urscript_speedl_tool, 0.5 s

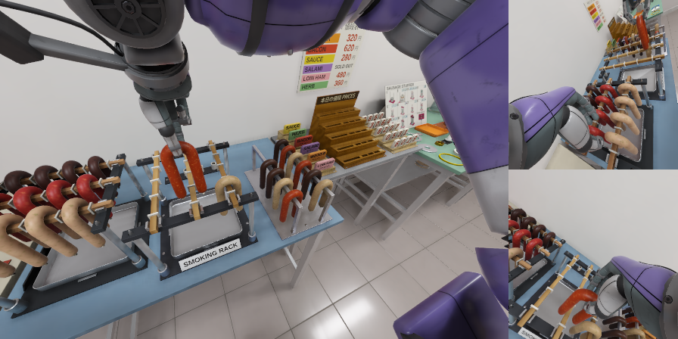R -140 163 260, 0 100 1, -40 -1 92, 17, tips 15 31 124, 23 64 125, 6 63 126, -10 43 56. L -529 195 154, 0 100 0, -39 0 -92, 30, tips 15 -24 125, 24 -69 125, 6 -69 125, -10 -40 66. Base. Camera 1313, 0 65 76, 100 0 0

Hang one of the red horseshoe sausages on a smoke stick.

speedl(in_tool([0.001, -0.001, 0.041, -0.10, 0.01, -0.05]), a=5) # right
rq_move(247) # right
set_thumb([0.000, 0.000, 0.000]) # right
set_index([0.000, 0.000, 0.000]) # right
set_middle([0.000, 0.000, 0.000]) # right
set_ring([0.000, 0.000, 0.000]) # right
speedl(in_tool([0.000, 0.000, 0.000, 0.00, 0.00, 0.00]), a=5) # left
rq_move(175) # left
set_thumb([0.000, 0.000, 0.000]) # left
set_index([0.000, 0.000, 0.000]) # left
set_middle([0.000, 0.000, 0.000]) # left
set_ring([0.000, 0.000, 0.000]) # left
set_base([0.000, 0.000, 0.000])
